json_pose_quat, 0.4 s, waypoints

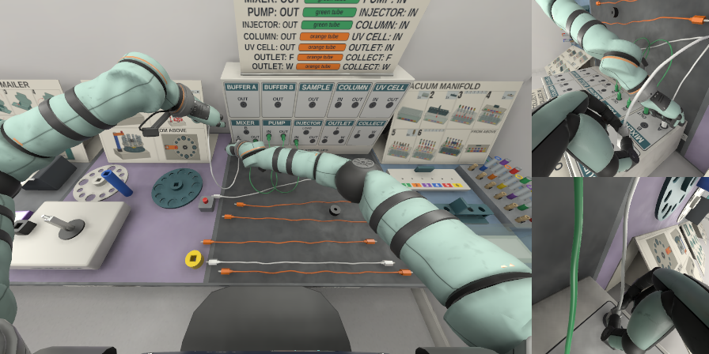R 663 111 923, 94 -9 -33, 0 96 -26, 4, tips 16 26 90, 16 47 87, 5 38 54. L 548 154 1097, 71 18 -68, 1 96 27, 4, tips 16 -27 91, 15 -48 92, 5 -38 52. Base. Head 0 46. Camera 124 2 1390, 62 0 -78, 0 -100 0
{"right": {"position": [0.663, 0.111, 0.923], "rotation": [0.568, -0.075, 0.812, -0.110], "gripper": 0.004, "thumb": [0.016, 0.026, 0.090], "index": [0.016, 0.047, 0.087], "middle": [0.005, 0.038, 0.054]}, "left": {"position": [0.548, 0.154, 1.097], "rotation": [0.379, 0.054, 0.916, 0.123], "gripper": 0.004, "thumb": [0.016, -0.027, 0.091], "index": [0.015, -0.048, 0.092], "middle": [0.005, -0.038, 0.052]}, "base": [0.000, 0.000, 0.000], "head": [0.001, 0.802]}

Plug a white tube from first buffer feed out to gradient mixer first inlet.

{"right": {"position": [0.633, 0.112, 0.938], "rotation": [0.569, -0.075, 0.812, -0.110], "gripper": 0.013, "thumb": [0.015, 0.021, 0.090], "index": [0.014, 0.057, 0.091], "middle": [0.005, 0.037, 0.058]}, "left": {"position": [0.555, 0.101, 1.096], "rotation": [0.379, 0.053, 0.916, 0.120], "gripper": 0.000, "thumb": [0.016, -0.034, 0.088], "index": [0.017, -0.040, 0.087], "middle": [0.005, -0.037, 0.053]}, "base": [0.000, -0.001, 0.000]}
